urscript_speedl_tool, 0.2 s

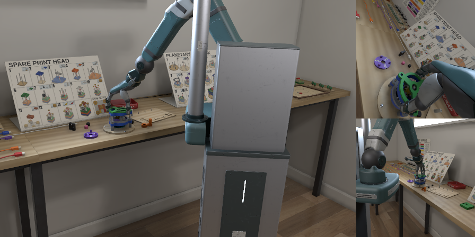R -232 472 1433, -1 100 -2, -91 0 41, 79, tips 15 0 124, 24 94 126, 7 94 126. Base. Camera 558, 1 33 94, 100 -4 0

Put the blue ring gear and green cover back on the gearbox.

speedl(in_tool([0.000, -0.001, 0.025, 0.00, 0.00, 0.00]), a=5)
rq_move(85)
set_thumb([0.000, 0.000, 0.000])
set_index([0.000, 0.000, 0.000])
set_middle([0.000, 0.000, 0.000])
set_base([0.000, 0.000, 0.00])
